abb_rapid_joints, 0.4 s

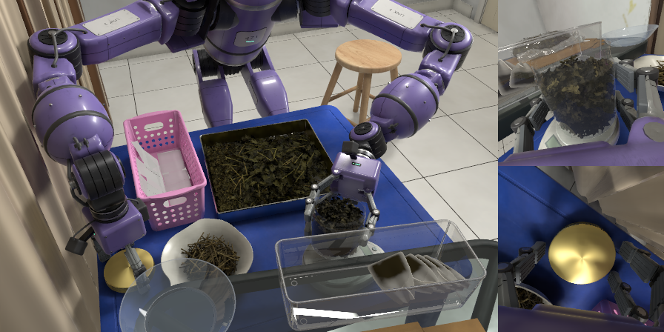R joints 109 87 -77 77 97 -77 -96, 694 -429 13, 0 0 -100, -93 -37 0, 110. L joints 105 64 -80 102 150 27 112, 797 -37 104, 76 -64 -14, -64 -76 0, 93. Torso joints 154. Camera 1301 -328 732, -75 19 -64, 28 96 -4
T_ROB_R: MoveAbsJ [108.9,87.1,-76.5,77.3,96.8,-77.1,-95.9], vmax, fine, tool0;
T_ROB_R: g_MoveTo 109.7;
T_ROB_L: MoveAbsJ [105.0,63.6,-79.8,102.5,149.9,26.5,111.5], vmax, fine, tool0;
T_ROB_L: g_MoveTo 93.2;
Set_torso [153.6];

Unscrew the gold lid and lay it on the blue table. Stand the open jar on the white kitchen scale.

T_ROB_R: MoveAbsJ [110.1,87.9,-75.7,77.8,96.9,-79.1,-95.8], vmax, fine, tool0;
T_ROB_L: MoveAbsJ [104.7,63.5,-79.6,102.3,149.5,26.5,111.6], vmax, fine, tool0;
T_ROB_L: g_MoveTo 83.7;
